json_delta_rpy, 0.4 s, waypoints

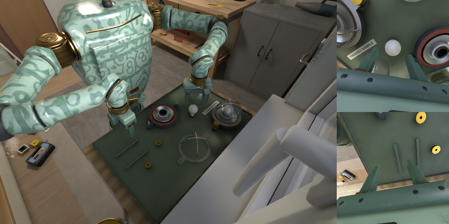R 370 -197 112, -1 0 -100, 100 -1 -1, 61. L 460 120 105, 0 0 -100, -71 -71 0, 64. Base. Camera 758 -354 649, -47 47 -75, 71 70 0

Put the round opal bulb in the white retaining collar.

{"right": {"position": {"x": -0.1, "y": 0.3, "z": -0.3}}, "left": {"position": {"x": 0.2, "y": -0.4, "z": -53.0}, "rotation": {"roll": 0.0, "pitch": 0.0, "yaw": -0.1}}, "base": {"forward": -0.1, "left": 0.2, "turn_left": 0.0}}
